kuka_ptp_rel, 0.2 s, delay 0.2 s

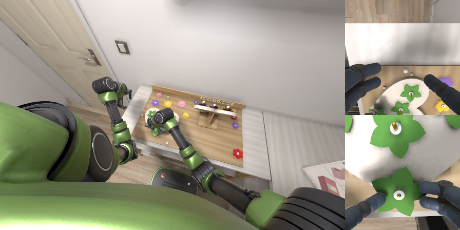R joints -50 16 92 27 -77 138, 384 216 54, 0 0 -100, 6 -100 0, 44, tips 0 -31 129, 12 30 131, -12 30 131. L joints 36 11 119 25 -97 150, 475 448 171, 0 0 -100, 100 -9 0, 61, tips 0 40 139, 12 -39 140, -12 -39 140. Torso joints 621. Base. Camera 98 21 811, 49 14 -86, 28 -96 0

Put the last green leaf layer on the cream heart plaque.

R: PTP_REL {A1 0.01, A2 0.01, A3 -0.20, A4 0.03, A5 0.17, A6 -0.10}
R: GRIP(29.4)
